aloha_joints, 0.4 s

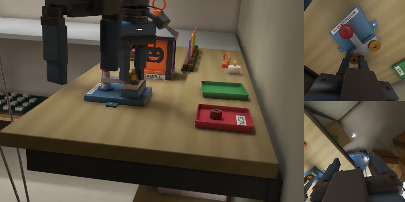R joints -16 26 81 0 -107 16, 570 -79 158, 0 0 -100, 0 -100 0, 94. L joints 2 -1 102 0 -101 155, 426 226 67, 0 0 -100, 39 92 0, 29. Torso joints 747. Camera 933 -464 280, -52 80 -31, 83 56 5
[0.030, -0.026, 1.786, 0.001, -1.762, 2.711, 0.31, -0.271, 0.460, 1.412, 0.000, -1.873, 0.271, 1.00, 0.747]

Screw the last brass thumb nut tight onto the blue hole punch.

[0.030, -0.025, 1.781, -0.001, -1.758, 1.855, 0.26, -0.271, 0.461, 1.411, 0.000, -1.872, 0.271, 1.00, 0.746]
